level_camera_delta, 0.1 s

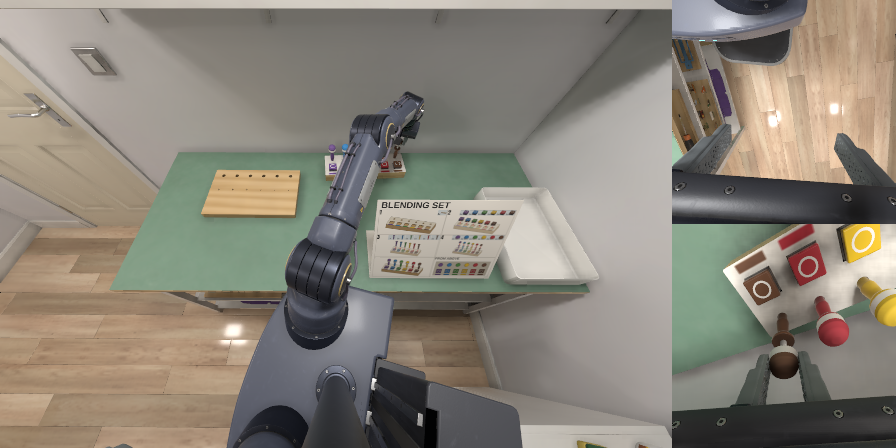R 271 653 788, 12 93 35, -95 1 31, 29. L -351 479 -191, 0 100 0, -26 0 -97, 110. Base. Head -75 60. Camera 1588, 0 87 50, 100 0 0

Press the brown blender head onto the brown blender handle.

R500499500500500500489 L500500500
